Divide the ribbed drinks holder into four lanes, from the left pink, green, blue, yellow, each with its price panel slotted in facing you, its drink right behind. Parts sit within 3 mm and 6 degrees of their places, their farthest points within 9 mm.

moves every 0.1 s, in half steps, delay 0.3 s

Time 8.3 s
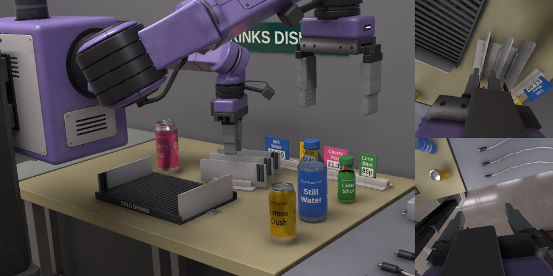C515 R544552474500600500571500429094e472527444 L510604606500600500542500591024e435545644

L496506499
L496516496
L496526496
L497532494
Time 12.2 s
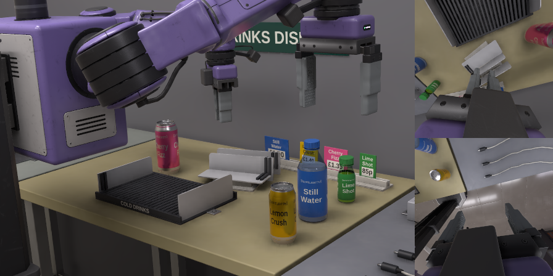C515 R544552474500600500571500429094e472527444 L505586611500600500474500597021e431530649

L548560560501574499500e518558471
L539560549501564499500e518550468
L524550530501544499500
L512540514501524499500
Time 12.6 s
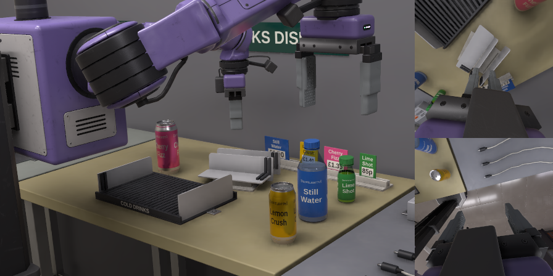C515 R544552474500600500571500429094e472527444 L514594621500600499511501599024e434538646

L504522504
hold
hold
hold
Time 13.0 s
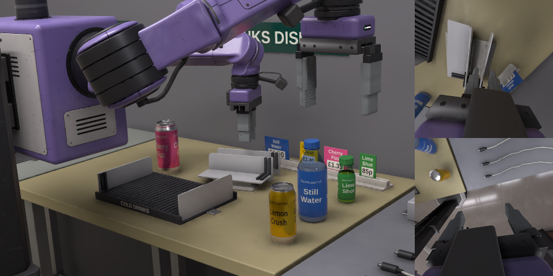C515 R544552474500600500571500429094e472527444 L519604627499600500542501591024e437546641

L499514501
L499528501
L499542501
L500544500
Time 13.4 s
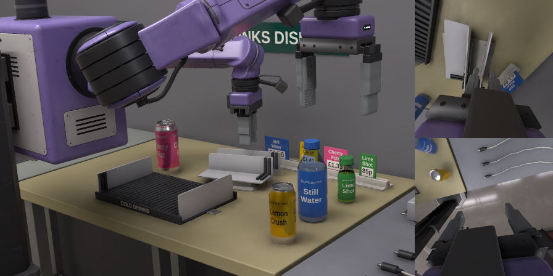C515 R544552474500600500571500429094e472527444 L520605627500600500542500591024e437546641

L500534500
L500520500
L500508500
hold
